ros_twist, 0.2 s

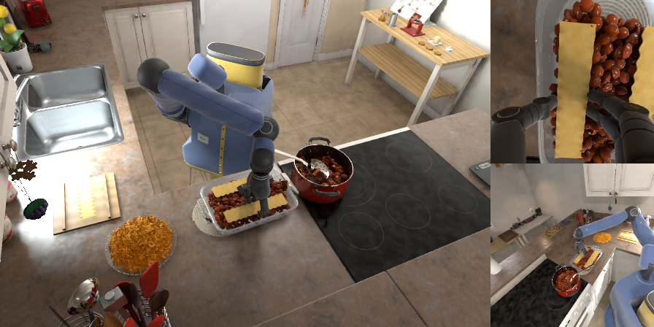R 513 357 65, -2 -2 -100, -71 -71 3, 49, tips 0 -36 176, 15 35 178, -15 35 178. Base. Camera 1282 565 1093, -67 -23 -71, -36 93 4

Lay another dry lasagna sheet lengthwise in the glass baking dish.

twist: {linear: {x: 0.000, y: 0.000, z: 0.000}, angular: {x: 0.00, y: 0.00, z: 0.00}}
gripper: {position: 0.034}
thumb: {thumb_x: 0.000, thumb_y: -0.006, thumb_z: 0.002}
index: {index_x: 0.000, index_y: 0.005, index_z: -0.001}
middle: {middle_x: 0.000, middle_y: 0.000, middle_z: 0.000}
cmd_vel: {linear: {x: 0.000, y: 0.000}, angular: {z: 0.00}}
